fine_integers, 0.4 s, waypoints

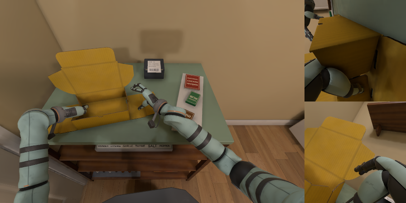R 529 5 88, 48 62 -61, 67 19 72, 81, tips 13 -11 103, 18 86 105, 3 90 105. L 545 267 24, 75 11 -65, -15 99 0, 0, tips 10 -34 105, 18 -46 106, 3 -45 105. Base. Camera 121 -10 536, 64 -9 -76, -12 -99 1
52873,456,8807,14036,23435,13276,8060,1292,-1085,10315,1794,8556,10538,308,8990,10538,54530,26676,2420,-1703,22753,738,0,1029,-3379,10471,1821,-4614,10597,313,-4455,10479,0,0,0

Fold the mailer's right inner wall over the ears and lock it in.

52920,-223,8566,14308,23740,12773,8029,1297,-1050,10321,1874,8937,10434,303,8987,10542,54626,26701,1953,-1660,22718,734,0,1238,-4579,10072,1702,-3771,10247,360,-4188,10316,-2,-1,3
